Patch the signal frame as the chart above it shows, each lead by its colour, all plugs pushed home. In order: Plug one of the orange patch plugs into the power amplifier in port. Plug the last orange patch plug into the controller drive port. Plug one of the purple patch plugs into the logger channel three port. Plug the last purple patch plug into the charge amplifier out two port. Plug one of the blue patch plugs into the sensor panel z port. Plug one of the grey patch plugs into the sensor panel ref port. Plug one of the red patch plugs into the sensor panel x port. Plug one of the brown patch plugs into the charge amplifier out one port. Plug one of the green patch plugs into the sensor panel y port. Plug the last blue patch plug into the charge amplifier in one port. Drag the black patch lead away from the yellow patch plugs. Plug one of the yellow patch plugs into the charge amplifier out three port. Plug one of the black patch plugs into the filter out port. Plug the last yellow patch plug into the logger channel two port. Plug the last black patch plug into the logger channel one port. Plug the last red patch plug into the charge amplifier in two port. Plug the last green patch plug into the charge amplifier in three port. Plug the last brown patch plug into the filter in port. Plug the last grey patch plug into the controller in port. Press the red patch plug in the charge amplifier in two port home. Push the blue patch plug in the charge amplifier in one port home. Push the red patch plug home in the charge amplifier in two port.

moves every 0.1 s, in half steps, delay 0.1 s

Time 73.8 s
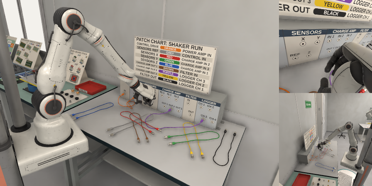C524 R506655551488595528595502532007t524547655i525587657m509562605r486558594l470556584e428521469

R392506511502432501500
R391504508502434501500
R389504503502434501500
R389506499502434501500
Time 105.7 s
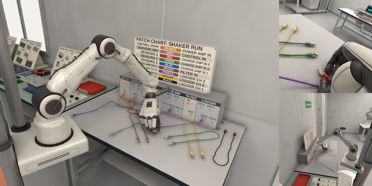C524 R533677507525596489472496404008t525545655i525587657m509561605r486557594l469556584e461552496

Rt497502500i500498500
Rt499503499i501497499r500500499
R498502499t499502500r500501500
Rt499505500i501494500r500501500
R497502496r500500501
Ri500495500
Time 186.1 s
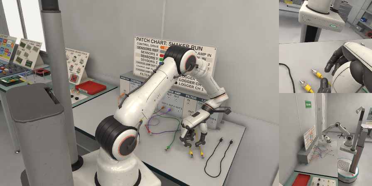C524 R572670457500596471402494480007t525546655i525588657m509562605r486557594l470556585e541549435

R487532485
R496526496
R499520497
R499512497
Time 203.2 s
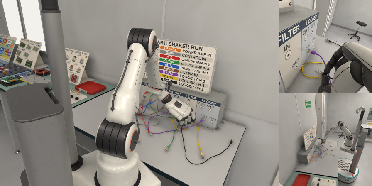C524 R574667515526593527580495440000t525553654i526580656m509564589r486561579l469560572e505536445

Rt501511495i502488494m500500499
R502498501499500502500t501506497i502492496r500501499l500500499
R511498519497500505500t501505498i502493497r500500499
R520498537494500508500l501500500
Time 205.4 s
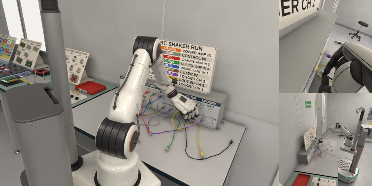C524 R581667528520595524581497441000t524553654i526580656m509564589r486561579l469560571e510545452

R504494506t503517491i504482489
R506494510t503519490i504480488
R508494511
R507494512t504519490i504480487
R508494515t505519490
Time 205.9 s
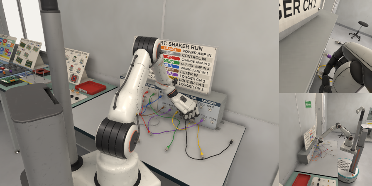C524 R582667529520595523580497441000t523554654i527581657m509564589r486561579l469560571e511545453

R507494517
R506494514
R505494513
hold
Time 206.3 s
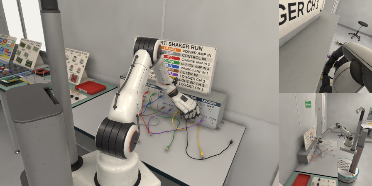C524 R583667530520595523580497440000t521554654i528581657m509564589r486561579l469560571e511546453

hold
R500496504t503510495i501489494
R496498496t501500500i500499500
Rt500499500i500501500
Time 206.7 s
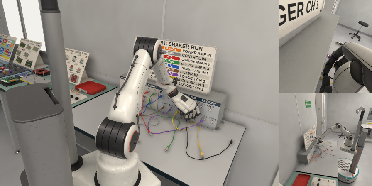C524 R583667530521595524581497441000t522554654i528581657m509564589r486561579l469560571e511545453

R496500496t500498500i500502500
Rt499497500i500502500
Rt500497500i500502500
Rt501495500i499504499m500498506r500498505l501498505
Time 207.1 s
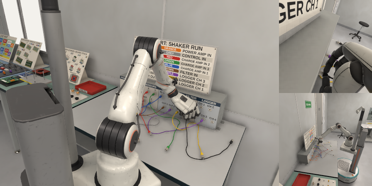C524 R582667529520595524581497441001t522551654i528584657m509564589r486561579l469560571e511545453

Ri498504499m500499508l500498504
Rt502497501i497503500m500499508r500497510l501497508
Ri498501500m499500509r500499506l500499503
R499496497m499499508r500500505l502497505
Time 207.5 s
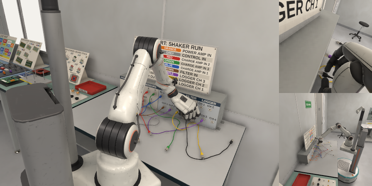C524 R582667529520595524581497441007t523547654i525588657m509562599r486558588l469557579e511545452

R498496495i500499500m500500503r500500503l501498504
R494492490m500500503r500500503
R490488484r500500503l500500502
R486474478m500500503r500499502l500501502
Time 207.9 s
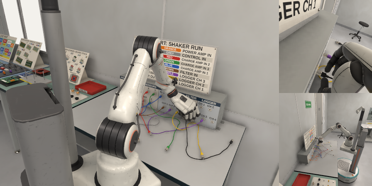C524 R581666528520595524581497441006t524547655i525588657m509561604r486558592l470555583e510543451

R486460471r500499502
R501442462504496502500
R520434454506492505500
R540424437508488506500
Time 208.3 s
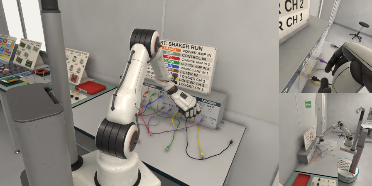C524 R581654520518594527583500444006t524547655i525587657m509561605r486557594l470555584e508534440

R552420423509482504500
R561428408508474502500
R565448400505468498500
R561472408504462496500
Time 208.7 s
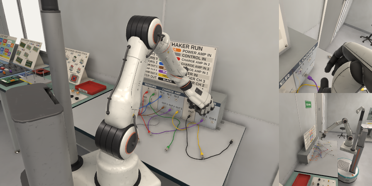C524 R592641505512593535591504458006t524547655i525587657m509562605r486557594l470555584e507524423

R558484419504458493500
R551492434501456489500
R545496446502454487500
R538498459503450486500
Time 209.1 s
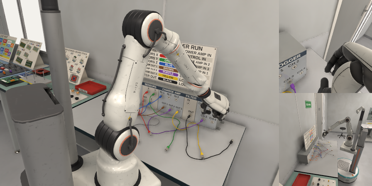C524 R604638490504592540599500490006t524547655i525587657m509562605r486557594l470555584e505519408

R532498467500448487500
R523498476500448487500
R520492481503446486500
R515490483503442486500
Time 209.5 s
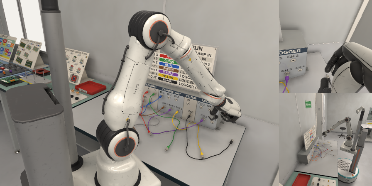C524 R609638483497591540595490530006t524547655i525587657m509562605r486557594l470555584e510520404

R508496484502440487500
R502500487500438487500
R494504490499436488500
R487506489499436488500
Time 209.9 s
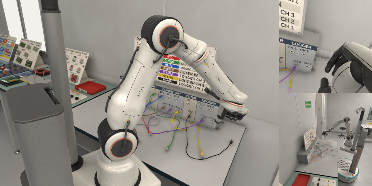C524 R610637480488592536565480573006t524547655i525587657m509562605r486557594l470555584e521524402

R486508488497434487500
R482512487495434488500
R480518486494434490500
R478524487493434492500
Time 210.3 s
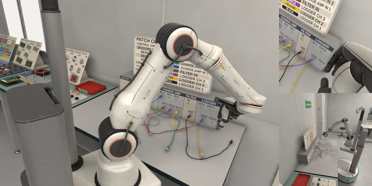C524 R605640476482595525520478596006t524547655i525587657m509562605r486557594l470555584e532529403

R477530484493436492500
R473538482490434493500
R472542480489434495500
R473544478488434496500
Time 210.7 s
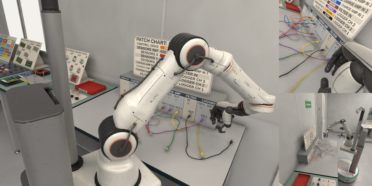C524 R600647470480598510471485594006t524547655i525587657m509562605r486557594l470555584e542537408

R474546476488434496500
R473548478487434498500
R476548477487434500500
R477548475485434504500
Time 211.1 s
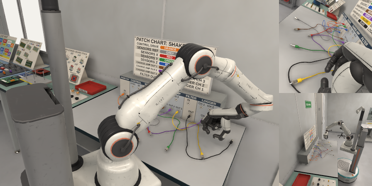C524 R595657464482598492429493570006t524547655i525587657m509562605r486557594l470555584e549546415

R477548475485436504500
R482544478485444504500
R485534481487454505500
R491518491491472505500
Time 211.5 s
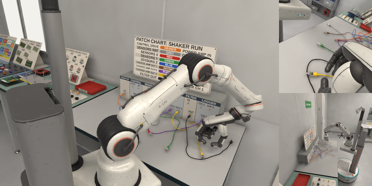C524 R592665458486596478408495539006t524547655i525587657m509562605r486557594l470555584e553554422

R496506498
hold
hold
hold
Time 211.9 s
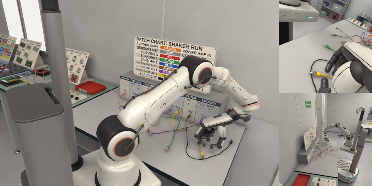C524 R591666457486596474405495531006t524547655i525587657m509562605r486557594l470555584e554557425

hold
R496502503
hold
hold
hold
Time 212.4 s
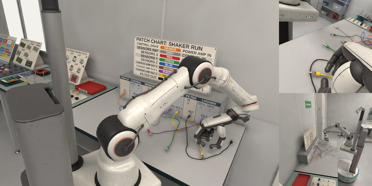C524 R591667457486596474405495531006t524547655i525587657m509562605r486557594l470555584e554557426

R487508494500488500500
R474518489500476500500
R468524488500472500500
R471522490501474498500
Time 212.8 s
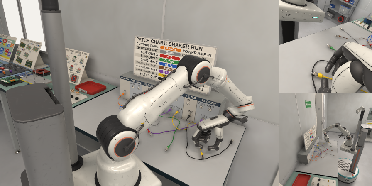C524 R587670456490596473402494518006t524547655i525587657m509562605r486557594l470555584e552556428

R479524492500482500500
R489524495500490500500
R495522497
R496518498
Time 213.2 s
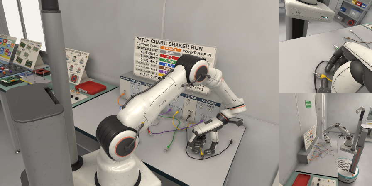C524 R584676455492596472400495508006t524547655i525587657m509562605r486557594l470555584e551557430

R498512499
R501506498
Rt500499501
hold
